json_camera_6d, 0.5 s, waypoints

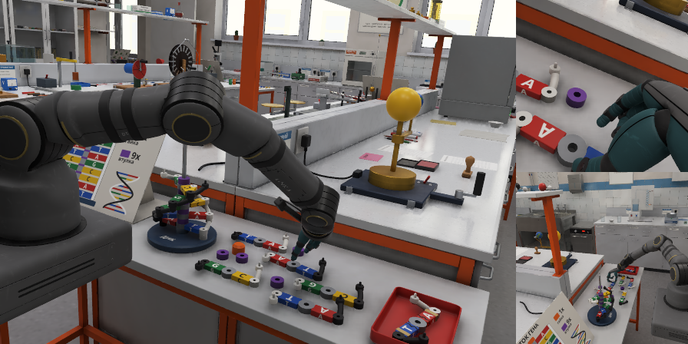R 98 182 1003, -40 78 49, 62 -17 77, 26, tips 13 13 104, 12 66 105, 5 36 62. Base. Camera 487, 7 -96 -27
{"arm": {"position": [0.098, 0.182, 1.003], "rotation": [-0.679, -0.607, 0.412, 0.617, -0.168, 0.769], "gripper": 0.026, "thumb": [0.013, 0.013, 0.104], "index": [0.012, 0.066, 0.105], "middle": [0.005, 0.036, 0.062]}, "base": [0.000, 0.000, 0.000]}

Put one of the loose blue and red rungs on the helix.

{"arm": {"position": [0.084, 0.212, 1.021], "rotation": [-0.672, -0.612, 0.417, 0.624, -0.165, 0.764], "gripper": 0.019, "thumb": [0.013, 0.018, 0.104], "index": [0.012, 0.060, 0.105], "middle": [0.005, 0.036, 0.062]}, "base": [0.000, 0.000, -0.001]}
